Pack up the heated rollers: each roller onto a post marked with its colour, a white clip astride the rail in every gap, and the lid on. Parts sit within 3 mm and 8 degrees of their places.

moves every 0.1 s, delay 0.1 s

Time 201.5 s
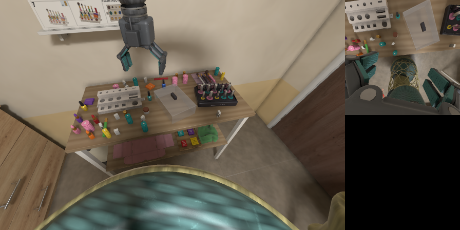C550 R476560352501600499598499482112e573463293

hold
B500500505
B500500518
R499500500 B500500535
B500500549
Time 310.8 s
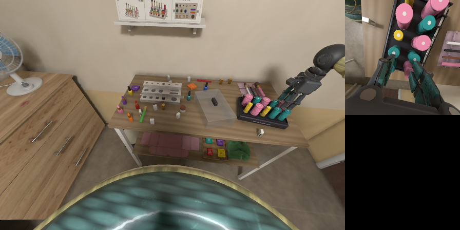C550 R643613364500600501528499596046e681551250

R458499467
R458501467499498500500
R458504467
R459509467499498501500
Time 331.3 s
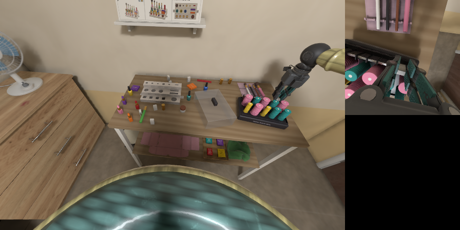C550 R650620384500600500596500471021e675544268

R499499500500500500510
R499499500500500500508
hold
hold
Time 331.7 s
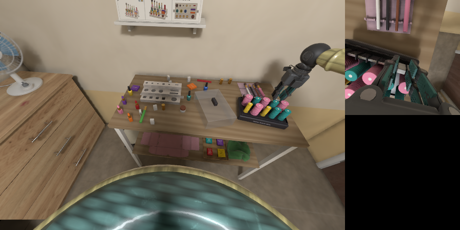C550 R650619384500600500596500471030e675544268

R499494499
R497484499
R484480497e499495499
R463485495500499500500e498495502
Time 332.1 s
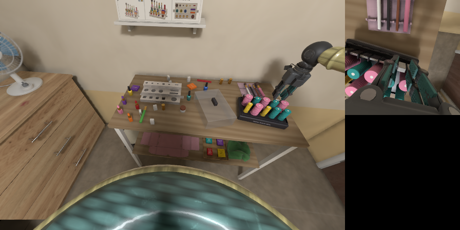C550 R650617384500600500596500471029e675543267

R450493494e496493506
R445497493500498500500e494491510
R444499492500498500500e493491512
R444499492500498500500e492491514
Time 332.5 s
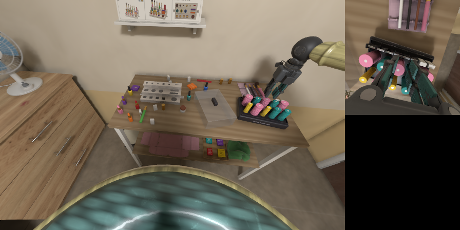C550 R631613381500600500596500473029e673540269

R444499492500498501500e490491517
R444500492499497501500e489490518
R444500492499497501500e487490521
R444500493500497501500e486489522
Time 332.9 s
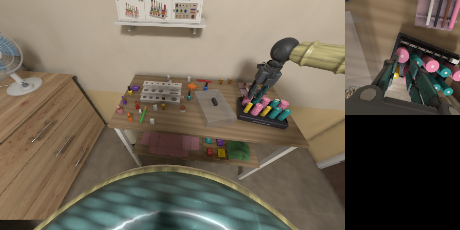C550 R607612378501600500597499476029e669536277

R444499493500497501500e484489524
R444499492500497501500e481488526
R444500493500497501500e480489527
R444500492500497501500e478489528
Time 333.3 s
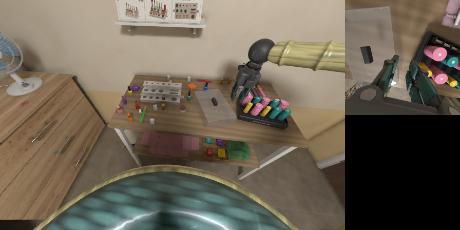C550 R583612375500600500598500480029e662531287

R445500492500497500500e476489529
R444500493500497500500e473489530
R444500493500497501500e471489530
R444500492500497501500e469489529
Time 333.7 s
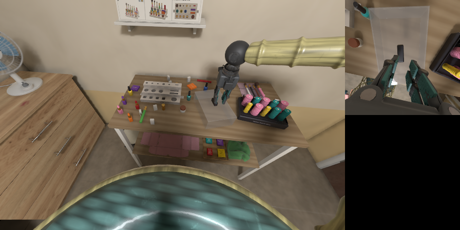C550 R559612371501600500599499485029e651525300

R444499492500497501500e467490530
R445500492500497501500e465491529
R445500493500497501500e463491529
R445500492500497501500e461493528
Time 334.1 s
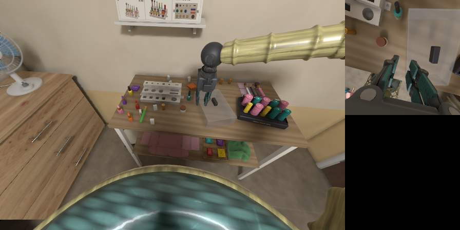C550 R535612368501600500599499489029e636520313

R445499492500497501500e459493527
R444499492e457494526
R444500493500498501500e455495525
R445501492500497500500e454496523
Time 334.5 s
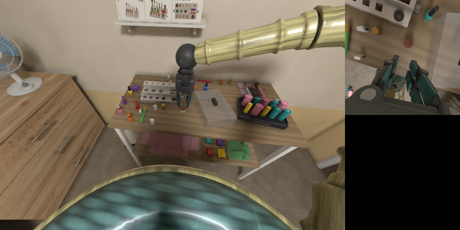C550 R511612365500600500600500493029e618517325

R446502492e454498522
R445505492500498501500e453501521
R450512493500498501500e455504519
R458519494e460508517
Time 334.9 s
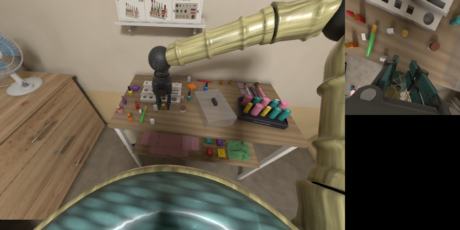C550 R487614361501600500600499496029e597516336

R469523496500499501500e469510514
R483524498e482513511
R494519499
R499510500
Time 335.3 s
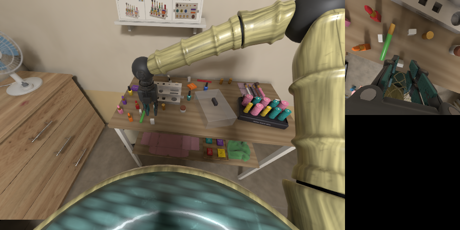C550 R473623359501600500600499498029e583520342

R500503500
R500501500
hold
hold
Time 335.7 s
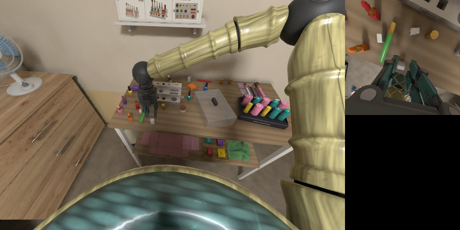C550 R473626359500600500600500498029e582521343

hold
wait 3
R501500499
hold
hold
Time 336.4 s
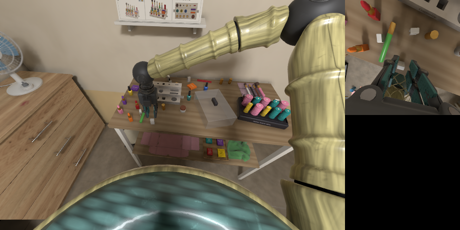C550 R473626359500600500600500498029e582521343

hold
R500508500500500500508
R500516500
R500517500e497510505
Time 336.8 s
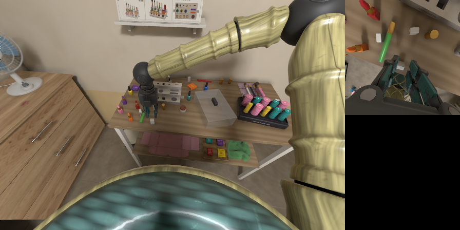C550 R473627359500600500600500498032e582521343

R500514500e498508504
R500508500e498504502
Re499502501
hold
